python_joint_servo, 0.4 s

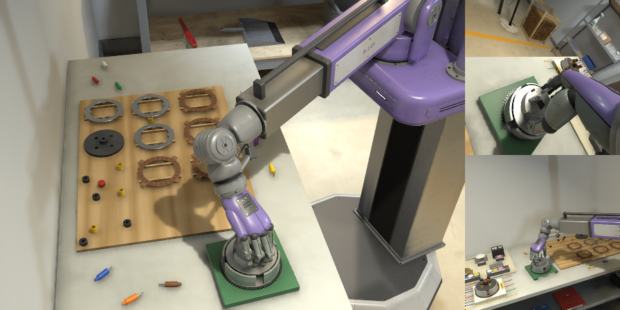R joints -21 85 166 36 -81 -91, 619 330 939, 5 0 -100, -28 96 -2, 69, tips 15 5 123, 21 89 123, 4 89 123, -13 82 119, -28 83 106. Torso joints 705. Base. Camera 977 974 1847, -32 -67 -67, -90 43 0
arm.servo_j([-0.360, 1.475, 0.166, 0.632, -1.408, -1.594])
arm.gripper.move(0.069)
arm.move_thumb(0.015, 0.005, 0.123)
arm.move_index(0.021, 0.089, 0.123)
arm.move_middle(0.004, 0.089, 0.123)
arm.move_ring(-0.013, 0.082, 0.119)
arm.move_little(-0.028, 0.083, 0.106)
torso.move(0.705)
base.move(0.000, 0.000, 0.000)

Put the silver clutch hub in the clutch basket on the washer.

arm.servo_j([-0.359, 1.458, 0.167, 0.634, -1.394, -1.605])
arm.gripper.move(0.055)
arm.move_thumb(0.015, 0.044, 0.114)
arm.move_index(0.020, 0.063, 0.122)
arm.move_middle(0.004, 0.076, 0.122)
arm.move_ring(-0.012, 0.077, 0.119)
